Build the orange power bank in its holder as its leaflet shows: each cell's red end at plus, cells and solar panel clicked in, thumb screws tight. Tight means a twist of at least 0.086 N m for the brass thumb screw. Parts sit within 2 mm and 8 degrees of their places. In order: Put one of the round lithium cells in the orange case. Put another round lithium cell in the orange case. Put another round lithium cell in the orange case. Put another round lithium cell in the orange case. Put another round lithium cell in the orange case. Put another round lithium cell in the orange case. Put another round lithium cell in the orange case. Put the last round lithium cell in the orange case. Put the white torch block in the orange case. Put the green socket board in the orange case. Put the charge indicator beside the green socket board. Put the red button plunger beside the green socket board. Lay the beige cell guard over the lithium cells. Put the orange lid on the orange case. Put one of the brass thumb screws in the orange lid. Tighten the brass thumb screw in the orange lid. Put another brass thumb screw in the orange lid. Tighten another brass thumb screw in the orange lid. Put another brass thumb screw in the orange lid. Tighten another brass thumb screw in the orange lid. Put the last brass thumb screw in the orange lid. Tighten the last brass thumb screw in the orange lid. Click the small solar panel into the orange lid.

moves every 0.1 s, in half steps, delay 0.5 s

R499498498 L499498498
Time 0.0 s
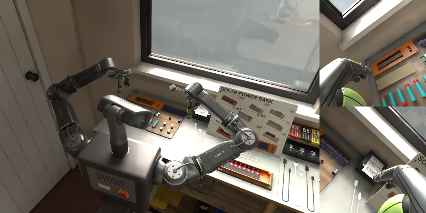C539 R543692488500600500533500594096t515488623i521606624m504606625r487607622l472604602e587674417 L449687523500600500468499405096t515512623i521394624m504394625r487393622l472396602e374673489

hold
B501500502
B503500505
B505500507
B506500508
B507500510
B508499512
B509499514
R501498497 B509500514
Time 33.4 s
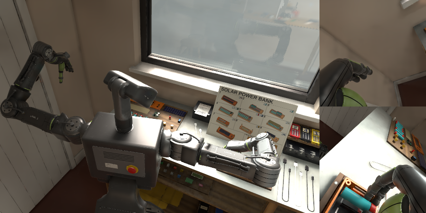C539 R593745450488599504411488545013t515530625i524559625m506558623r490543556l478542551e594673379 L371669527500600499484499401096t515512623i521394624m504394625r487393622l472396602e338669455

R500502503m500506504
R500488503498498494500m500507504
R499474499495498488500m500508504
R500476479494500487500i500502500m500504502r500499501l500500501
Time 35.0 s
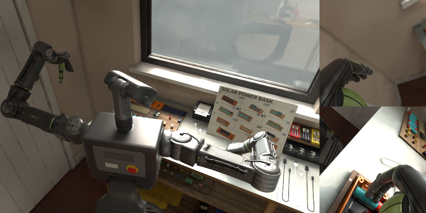C539 R595745444502600499410502543020t515528624i524563624m506563625r490540564l479538557e591672374 L371669527500600499484499401096t515512623i521394624m504394625r487393622l472396602e338669455

Ri500499500m500499500
hold
hold
R490478509
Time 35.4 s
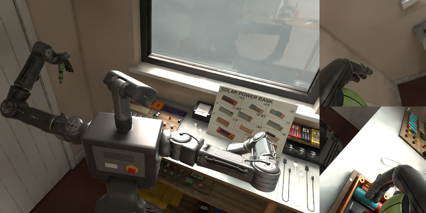C539 R595743443502600499410502543022t515528624i524566626m507566625r490540566l479538559e591671373 L372669527500600499484499401096t515512623i521394624m504394625r487393622l472396602e338669455

R475460520
R448462541501500501500
R423476561501500504500
R405488574501500504500
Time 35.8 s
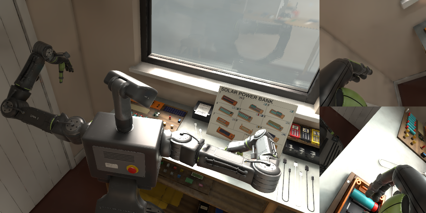C539 R595741443503600498410503543022t515528624i524566626m507566625r490540566l479539559e591671373 L372669527500600499484499401096t515512623i521394624m504394625r487393622l472396602e338669455

R400498578501500504500
R395500580504500504500
R397498580504500504500
R397498580504500504500
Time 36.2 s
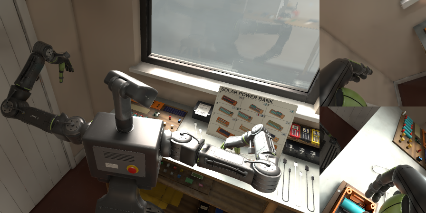C539 R587734450502600499410502544022t515528624i524565626m507565625r490540566l479539559e592671375 L372669527500600499484499401096t515512623i521394624m504394625r487393622l472396602e338669455

R396498579
R396498579504500504500
R396498579502500506500e507522617
R399498579502500506500e496518622
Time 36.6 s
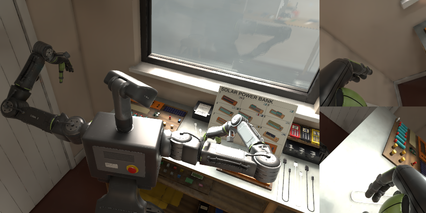C539 R565734466499600500410500543022t515528624i524565626m507565625r490540566l479539559e598674390 L372669527500600499484499401096t515512623i521394624m504394625r487393622l472396602e338669455

R399498579e484514627
R396498579503500503500e474516625
R397498580504500504500e463516621
R399500579504500504500e452512618
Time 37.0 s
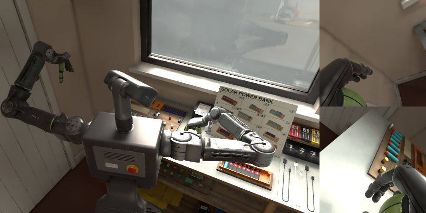C539 R542734483497600501410497543022t515528624i524565626m507565625r490540566l479539559e600679413 L372669527500600499484499401096t515512623i521394624m504394625r487393622l472396602e338669455

R400500578e442508613
R399498579504502504500e433508605
R399498579e425506599
R400498580505500503500e415508591
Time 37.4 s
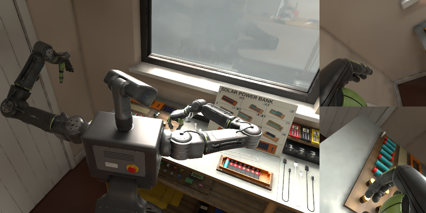C539 R519733501494600502410494543022t515528624i524565626m507565625r490540566l479539559e594682441 L372669527500600499484499401096t515512623i521394624m504394625r487393622l472396602e338669454

R402500579e410508582
R409508573503500503500e411512568
R423520561503502503500e419516553
R445526546
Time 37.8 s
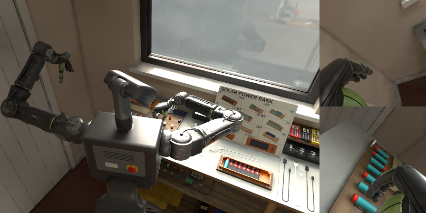C539 R496734518491600503410491543022t515528624i524565626m507565625r490540566l479539559e579684464 L371669528500600499484499401096t515512623i521394624m504394625r487393622l472396602e338669455

R470530529
R488520513504500502500
hold
hold
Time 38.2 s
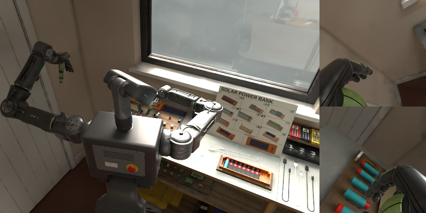C539 R475735534490599504410489543022t515528624i524565626m507566625r490540566l479539559e560687479 L371670528500600499484499401096t515512623i521394624m504394625r487393622l472396602e338669455

hold
hold
hold
R503498497
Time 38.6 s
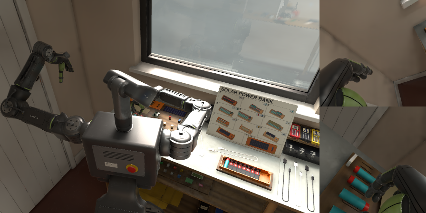C539 R468740539489599506410487543022t515528624i524565626m507565625r490540566l479539559e554690481 L371670528500600499484499401096t515512623i521394624m504394625r487393622l472396602e338669455

R504496496
hold
R503498497
hold
hold
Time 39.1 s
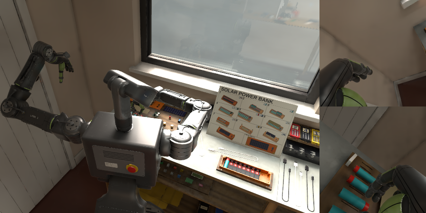C539 R468740539489599506411487543022t515528624i524565626m507565625r490540566l479539559e554690481 L371670528500600499484499401096t515512623i521394624m504394625r487393622l472396602e338669455

R488502492
R475508484
R475516484
R482522489
R491524492
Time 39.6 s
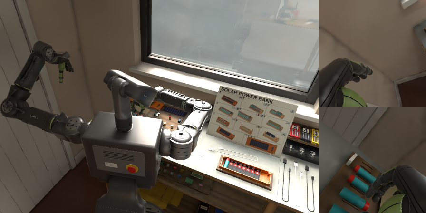C539 R468740539489599506411487543022t515528624i524565626m507565625r490540566l479539559e555690481 L371670528500600499484499401096t515512623i521394624m504394625r487393622l472396602e338669455

R497522497500502500500
R501512499
hold
hold
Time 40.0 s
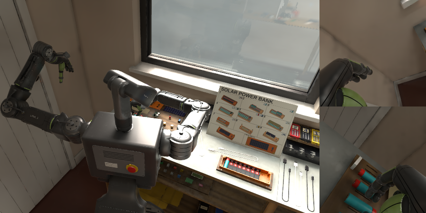C539 R464744537489599506411487543022t515528624i524565626m507565625r490540566l479539559e552691482 L371670527500600499484499401096t515512623i521394624m504394625r487393622l472396602e338669455

Rt500505500i500493500m500495500
hold
Ri500493500m500494500
Rt499500500i500498499m500494500
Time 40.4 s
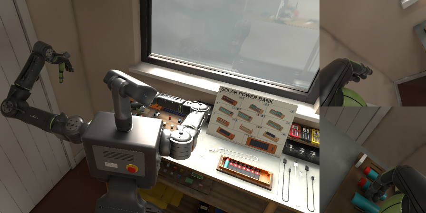C539 R463747536489599506411487543022t515529624i524565626m507565625r490540566l479539559e552693482 L371670528500600499484499401096t515512623i521394624m504394625r487393622l472396602e338669455

Rt500506498i499495498m499498499
Rt501511497i499494498m499497498r500500498l500501498
Rt501516495i499492498m499496497r500500497l501501497
Rm500495497
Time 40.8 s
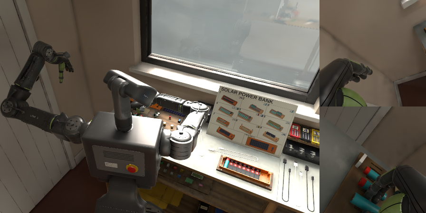C539 R463747536489599506411487543015t515531625i524561626m507561626r490540566l479539559e552693482 L371670527500600499484499401096t515512623i521394624m504394625r487393622l472396602e338669455

Ri499491497m500494497r500500497l501501498
Ri498491497r500500497l500500498
Rt501513496l500500498
R503494497r500500497l500500498
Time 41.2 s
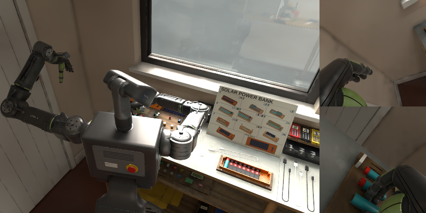C539 R463747536489599506411487544013t515532624i524560626m506560625r490540564l479539557e552693482 L371670528500600499484499401096t515512623i521394624m504394625r487393622l472396602e338669455

R504478496
R507458493r500501497l500501498
R522438483e529462493
R542432468501498501500e546460483
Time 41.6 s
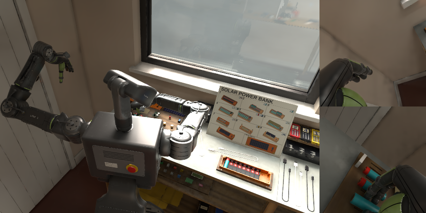C539 R463747536489599506411487544013t515532624i524559626m507560625r490540561l479540555e552693482 L371670528500600499484499401096t515512623i521394624m504394625r487393622l472396602e338669455

R571456448r500501498l500501499e578474458
R596482431503500503500
R608496423503500503500
R605498423503498503500t502514496r499501499
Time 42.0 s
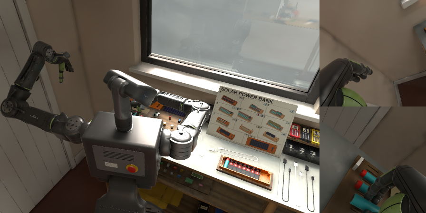C539 R465739535489599507411487544013t515532624i524559626m507560625r490541558l478541552e555688481 L371670528500600499484499401096t515512623i521394624m504394625r487393622l472396602e338669455

R605500423503498503500e584498396
R607500421501500501500e578494386
R607500424501500501500e567490379
R610502422501500501500e556488370
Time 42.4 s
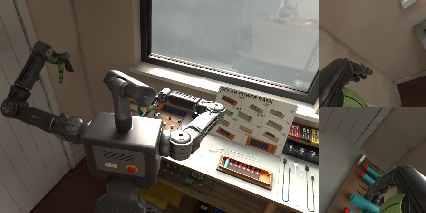C539 R484733522487599509411484543013t515532624i524559626m507560625r490542556l478542551e575685468 L372669527500600499484499401096t515512623i521394624m504394625r487393622l472396602e338669455

R608500423503500503500
R608500423503498503500
R610502422503498500500
R608502423503500500500
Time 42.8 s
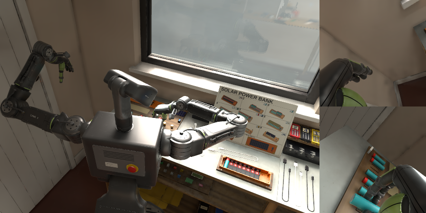C539 R507733506485598511411482543013t515532624i524559626m507560625r489542556l478542551e593684444 L371670527500600499484499401096t515512623i521394624m504394625r487393622l472396602e338669454

R608502423501500501500
R609500424501500501500
R611500423503500503500
R609502424e473480412
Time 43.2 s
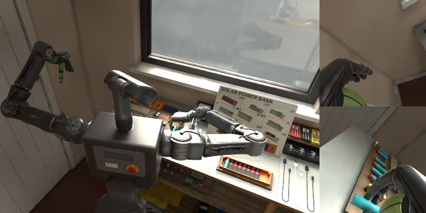C539 R530733489483598513411479542013t515532624i524559626m507560625r489542556l478542551e600680414 L372669527500600499484499401096t515512623i521394624m504394625r487393622l472396602e338669455

R609502424501498501500e472486426
R609502424503498503500
R609502424
R608502426501500501500
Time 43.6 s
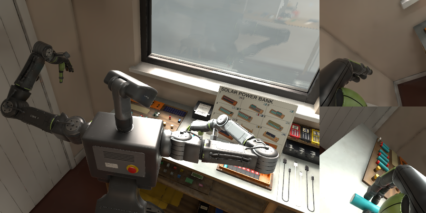C539 R553733473481597516412476541013t515532624i524559626m507560625r489542556l478542551e597672388 L372669527500600499484499401096t515512623i521394624m504394625r487393622l472396602e338669455

R600512432501500501500
R587524441501500501500
R563532457
R540532473
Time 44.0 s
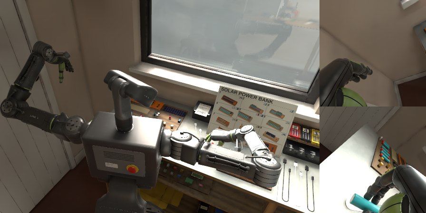C539 R576733457479596518412473540013t515532624i524559626m507560625r489542556l478542551e592670375 L372669527500600499484499401096t515512623i521394624m504394625r487393622l472396602e338669454

R518520490
hold
hold
hold
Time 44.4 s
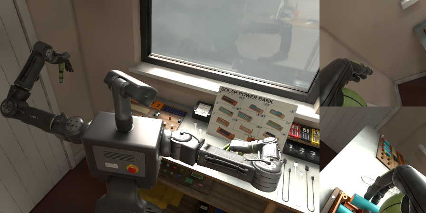C539 R594737444477595520413471540013t515532624i524559626m507560625r489542556l478542551e591670373 L372669527500600499484499401096t515512623i521394624m504394625r487393622l472396602e338669454

hold
hold
R500500503
R498500504
hold
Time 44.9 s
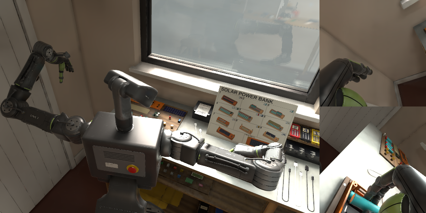C539 R597740442478596519413472540013t515532624i524559626m507560625r489542556l478542551e591670374 L372669527500600499484499401096t515512623i521394624m504394625r487393622l472396602e338669454

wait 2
R499502499497502503500
R496508498494502505500t503514496m499495498r500501500
R497512500
R500512500
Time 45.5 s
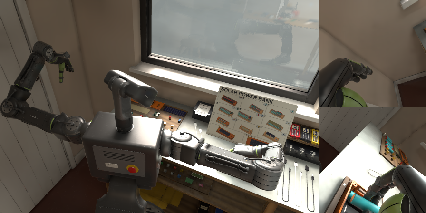C539 R596740443478596519413472540013t515532624i524559626m507560625r489542556l478542551e591670374 L372669527500600499484499401096t515512623i521394624m504394625r487393622l472396602e338669454

R499510499
R499506499
R499506499499500499500
R499506499497500500500
R500506503490500504500
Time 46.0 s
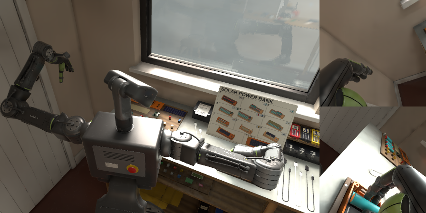C539 R596742442475595517414471542013t515532624i524559626m506560625r490543556l478542551e592671375 L372669527500600499484499401096t515512623i521394624m504394625r487393622l472396602e338669454

R502504506485500508500i498490497m500498500
R501502504488500505500
hold
hold
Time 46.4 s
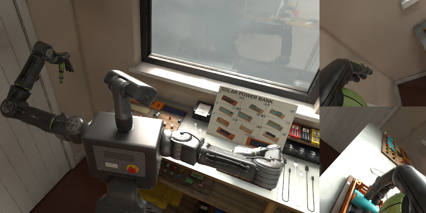C539 R596744442476596516414471542012t515533624i524559626m506559625r490543556l478542551e592671376 L372669527500600499484499401096t515512623i521394624m504394625r487393622l472396602e338669454

hold
Rt501507498i499495498m500499500
R499502501t501500500i501500500m500500499
Rt500498500i500502500m500502500
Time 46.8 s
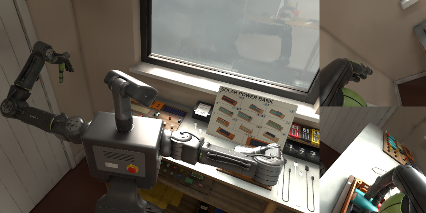C539 R596745442473596509415472544011t516533624i523559626m506558625r490543556l478542551e594671379 L372669527500600499484499401096t515512623i521394624m504394625r487393622l472396602e338669455

R499500501t500496500i500504500m500505500
Rt499495500i500507500m500506501r500499502l500499501
Ri500506500m500505501r500500504l500500503
Rt499499500i500502499r500499504l500499504
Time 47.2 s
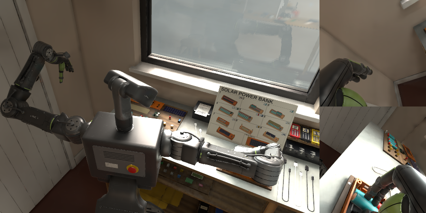C539 R596745442473596509415472544011t516533624i523560626m506558625r490543556l478542551e594671379 L372669527500600499484499401096t515512623i521394624m504394625r487393622l472396602e338669454

Rl501497504
Rt500502500r501497504l501498504
Rt500501500m501501500r500498504l501499504
R499490501498500494500r500499504
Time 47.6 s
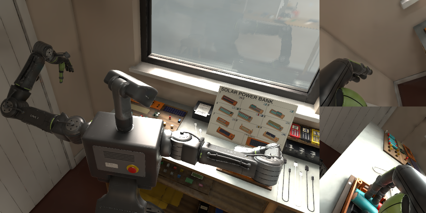C539 R596745442473596509415472544021t516528625i524565626m506563625r490543557l478541552e594671379 L372669527500600499484499401096t515512623i521394624m504394625r487393622l472396602e338669454

R497476503494498484500r500500502
R503472500492498475500r500500502
R514480498490498471500
R519492497489498472500
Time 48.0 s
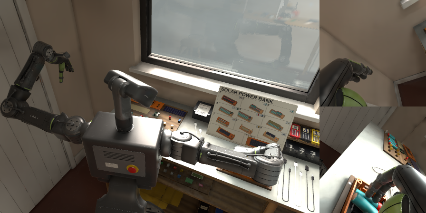C539 R596745442473596509415472544022t515528625i523566625m506565625r490541562l478539557e594671379 L372669527500600499484499401096t515512623i521394624m504394625r487393622l472396602e338669454

R513502497492498475500
R504508499494498481500
R500516500
R500522500
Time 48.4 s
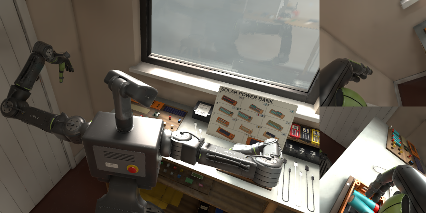C539 R597741442486599504412485544022t515528625i523566625m507566625r490540565l479539559e592669375 L372669527500600499484499401096t515512623i521394624m504394625r487393622l472396602e338669455

R503530500
R506534498
Ri501505503
R512518495i501507504
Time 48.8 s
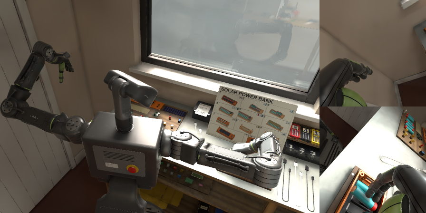C539 R600742441502600499410502543022t515528625i523565625m507566625r490540566l479539559e591667375 L372669527500600499484499401096t515512623i521394624m504394625r487393622l472396602e338669454

R512496495i501508505
R507488496i501508504
R500490500
Ri500500499
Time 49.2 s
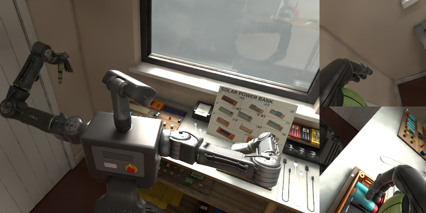C539 R598742442500600499410501544020t515528625i523560622m507566625r490540566l479539559e592667375 L370670527500600499484499401096t515512623i521394624m504394625r487393622l472396602e338669455

Ri500497498
Ri500497498
R499498499498502504500i500498499
R495498497496502514500
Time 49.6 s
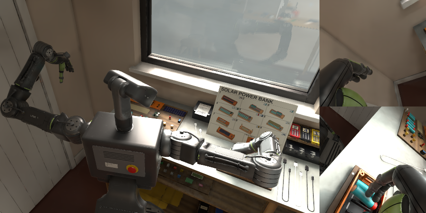C539 R600741441501600498410502544024t515528625i524569627m507566625r490540566l479539559e591667374 L372669527500600499484499401096t515512623i521394624m504394625r487393622l472396602e338669455

R492498497496504522500
R490496498494504524500
R489496497494504524500
R488498495496504525500
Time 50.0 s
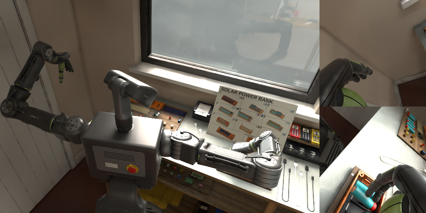C539 R600740441502600498410502544023t515528625i524566625m507566625r490540566l479539559e591667374 L372669527500600499484499401096t515512623i521394624m504394625r487393622l472396602e338669455

R489498497496502525500
R489498497496500525500
R492504497496500520500
R495514497498502513500
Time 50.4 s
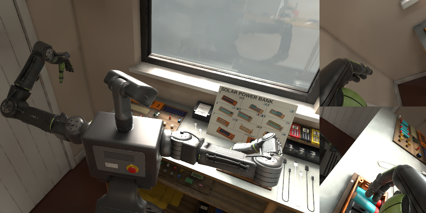C539 R597740440486599495412490546022t515528625i524566625m507566625r490540566l479539559e593668377 L372669527500600499484499401096t515512623i521394624m504394625r487393622l472396602e338669454

R496522498
R497526500
R500518500
R500508500
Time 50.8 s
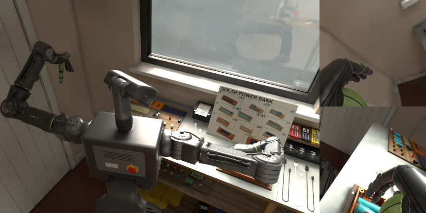C539 R594739439468594492416475548022t515528625i524566625m507566625r490540566l479539559e595670381 L372669527500600499484499401096t515512623i521394624m504394625r487393622l472396602e338669454

hold
hold
Rt500505500i500495500m500495500
hold
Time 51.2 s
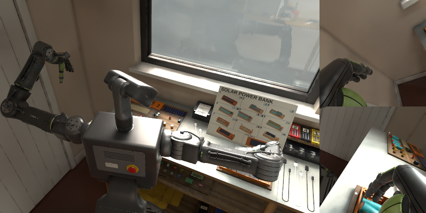C539 R593744438464593491417472549022t515528625i524566625m507566625r490540566l479539559e595671383 L372669527500600499484499401096t515512623i521394624m504394625r487393622l472396602e338669454

Rt500505500i500495500m500495500
Rt500500499i500499500m500494500
Rt500507498i499497499m499497499
Rt501514496i499494498m499495497r500500497l500501498
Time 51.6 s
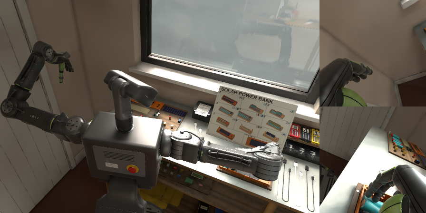C539 R594745438464593492417472549022t515528625i524565625m507565625r490540566l479539559e595671383 L372669527500600499484499401096t515512623i521394624m504394625r487393622l472396602e338669454

Rt502519494i498492497m499493496l501500497
Rr500500497l501501497
Ri499491497m500492496r500500497l501501498
Ri499491497r500500497l501500498
